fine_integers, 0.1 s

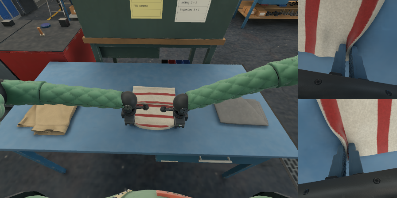R 526 -154 815, 0 0 -100, 100 -1 0, 7. L 540 97 815, 0 0 -100, -100 1 0, 8. Base. Head 0 50. Camera 139 0 1521, 64 0 -77, 0 -100 0
52568,-15385,81530,-22307,-22111,18,679,54002,9692,81539,22092,-22322,0,819,0,0,0,9,8725

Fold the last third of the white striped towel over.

52875,-15406,81803,-22316,-22107,5,379,54206,9672,81715,22092,-22325,-44,520,4,4,2,11,8724
